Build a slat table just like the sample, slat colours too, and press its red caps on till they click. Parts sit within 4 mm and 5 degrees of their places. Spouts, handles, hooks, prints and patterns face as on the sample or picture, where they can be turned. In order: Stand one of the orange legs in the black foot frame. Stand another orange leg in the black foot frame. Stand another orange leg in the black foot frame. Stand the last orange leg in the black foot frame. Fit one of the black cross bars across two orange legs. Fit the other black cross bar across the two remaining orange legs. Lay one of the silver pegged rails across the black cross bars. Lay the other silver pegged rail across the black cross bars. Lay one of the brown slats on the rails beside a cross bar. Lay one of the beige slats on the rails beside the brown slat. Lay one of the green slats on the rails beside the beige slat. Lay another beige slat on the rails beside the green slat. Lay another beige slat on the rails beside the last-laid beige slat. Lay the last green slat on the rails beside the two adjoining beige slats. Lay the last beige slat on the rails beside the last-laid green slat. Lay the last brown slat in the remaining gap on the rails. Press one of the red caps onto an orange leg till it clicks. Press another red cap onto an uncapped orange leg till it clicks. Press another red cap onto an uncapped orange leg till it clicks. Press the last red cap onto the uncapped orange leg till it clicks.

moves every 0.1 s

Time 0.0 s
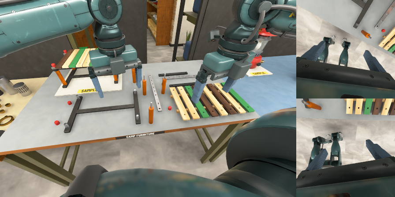C545 R549562317500600501592499540110e618520292 L480564322501600499592500540110e419520280 E477544

hold
R502501505
R506503512
R511506519
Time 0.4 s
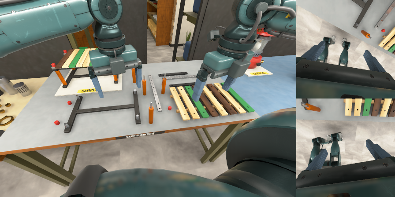C545 R551563321500600501592499540110e619521293 L480564322501600499592500540110e419520280 E477544

R514508525
R516509528
R516509528
R513507524
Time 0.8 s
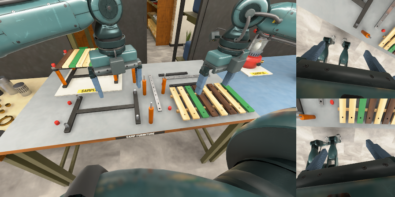C545 R557566332500600500592500540110e620526293 L480564322500600499592500540110e419520280 E477544

R509505517
R505503509
R502501504
hold
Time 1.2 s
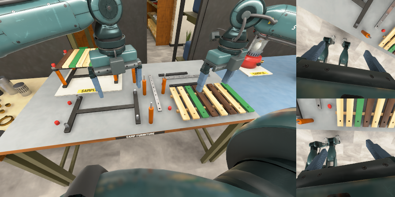C545 R559567336500600501592500540110e619526293 L480564322500600499592500540110e419520280 E477544

hold
hold
E509500
E533500
E567501
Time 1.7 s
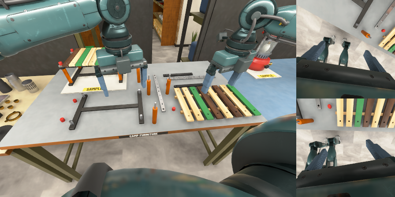C545 R567567332500600501594499533110e624526285 L487564324500600499594500533110e423520286 E481544

E600502
E624502
E634502
E628501
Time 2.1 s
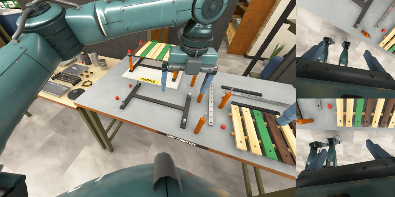C545 R609567287501600500598499482110e635526218 L536563319500600499598500483110e461520318 E511544

E608501
E575501
hold
hold
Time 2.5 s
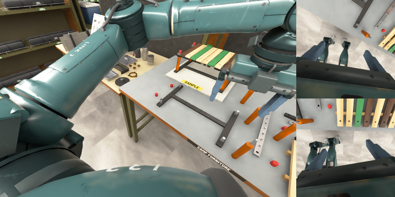C545 R622567250501600500588499452110e625526176 L562563304500600499588500453110e491520326 E529545

hold
hold
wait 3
B502498498
B508494494
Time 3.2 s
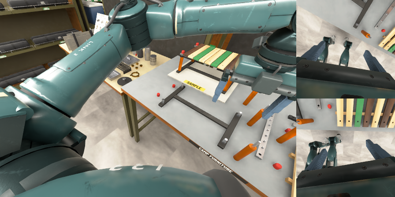C545 R622567249501600500587499451110e625526175 L563563303500600499587500452110e492520326 E530545

B516487488
B524480481
B532474475
B537470470
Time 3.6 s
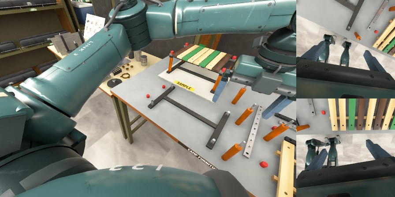C545 R622567249501600500587499451110e625526175 L563563303500600499587500452110e492520326 E530545

B541466467
B542465466
B543464465
B542465466
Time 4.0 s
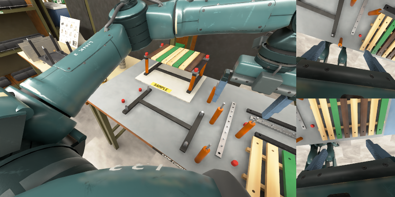C545 R622567249501600500587499451110e625526175 L563563303500600499587500452110e492520326 E530545

B539467469
B534472473
B528477477
B521483483
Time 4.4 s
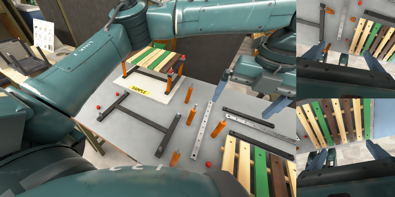C545 R622567249501600500587500451110e625526174 L563564303499600499587500452110e494520327 E530545

B513490489
hold
hold
hold
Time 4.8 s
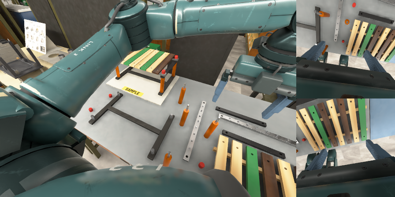C545 R622567249501600500587499451110e625526175 L563563303499600499587500452110e492520326 E530545

hold
hold
hold
L499501499500500500460
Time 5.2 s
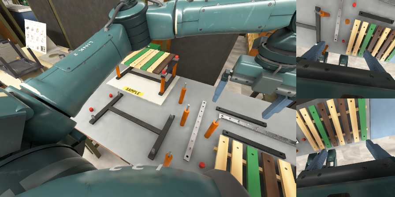C545 R622567249501600500587499451110e625526175 L563563303500600499587500452110e492520326 E530545

L494506497500500500460
L488512495500501500460
L481519492500502500460
L474524489500502500460
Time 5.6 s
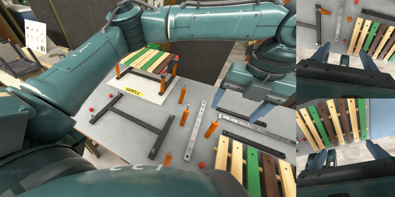C545 R622567249501600500587499451110e625526175 L558568301500600499587500450080e489522329 E530545

L468527486500503500461
L465527485500503500500
L462525483500503500500
L460523482500503500500e476509510
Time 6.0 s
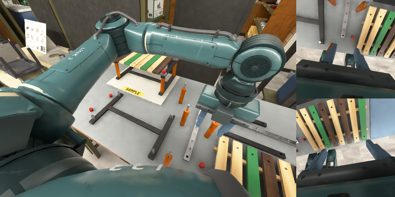C545 R622567249501600500587499451110e624526175 L543580294500600500585500447044e479528334 E530545

L459518482499504500500e477504507
L459515483499504500500e477505506
L464510484500503501500
L469506486500502501500
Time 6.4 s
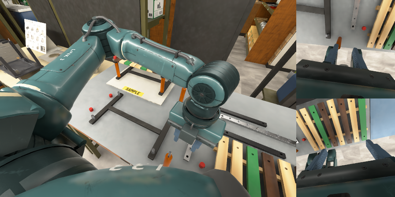C545 R622567249501600500587499451110e625526175 L526586287500600499582500442041e469530337 E530545

L476503490500502500500
L483502493
L491501496
hold
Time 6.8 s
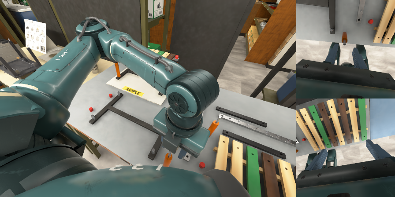C545 R622567249501600500587499451110e625526175 L518587284500600500581500441041e465530338 E530545

hold
hold
L500510501500501501500
L499521501
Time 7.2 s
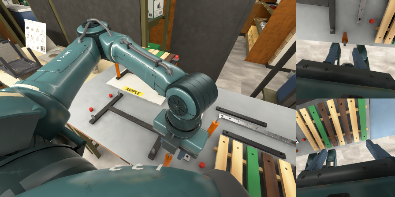C545 R622567249501600500587499451110e625526175 L518590284499600499580500440041e466531338 E530545

L499530501
L499533501499500500500
L499531501
L499526501500500500500
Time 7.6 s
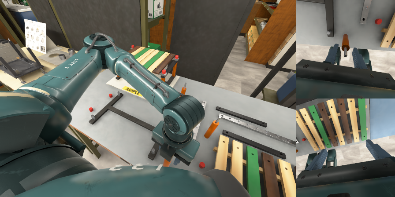C545 R622567249501600500587499451110e624526175 L518603284499600498580500440041e466539338 E530545

L500520500
L500514500
L500507500
hold
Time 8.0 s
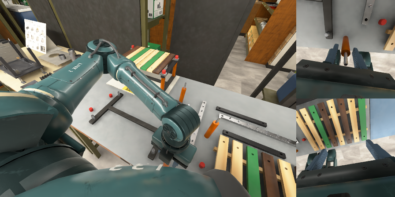C545 R622567249501600500587499451110e624526175 L518608284499600499580500440041e466543338 E530545

hold
L500500500500500500460
hold
hold
hold
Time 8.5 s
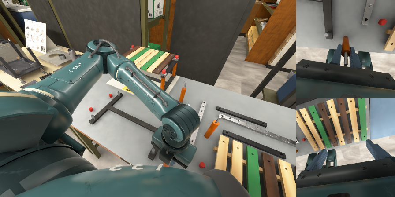C545 R622567249501600500587499451110e624526175 L518608284499600499580500440022e466543338 E530545

hold
hold
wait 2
L500490500
L499480501
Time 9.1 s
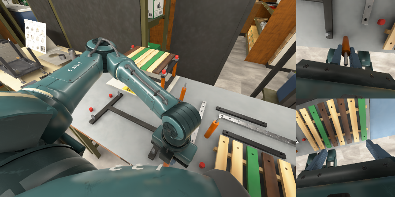C545 R622567249501600500587499451110e624526175 L518606284499600499580500440021e466542338 E530545

L495471509
L489468520e471477503
L482474531
L475484539
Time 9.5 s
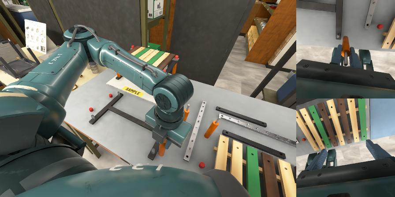C545 R622567249501600500587499451110e624526175 L512594294499600498580500440021e454535339 E530545

L470492543
L468497542
L465500541
L463501538
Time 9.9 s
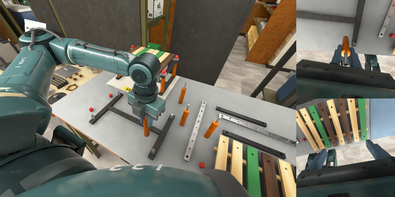C545 R622567249501600500587500451110e624526175 L498593312500600498580499440021e428535334 E530545

L460500535
L459500533
L456500530
L455500527
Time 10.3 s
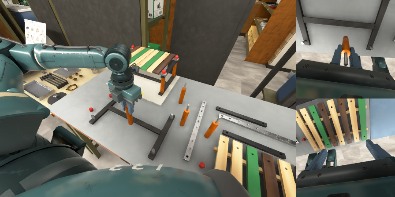C545 R622567249501600500587500451110e624526175 L479593326500600498580499440021e406538322 E530545

L452500524
L452500520
L451500517
L449500514
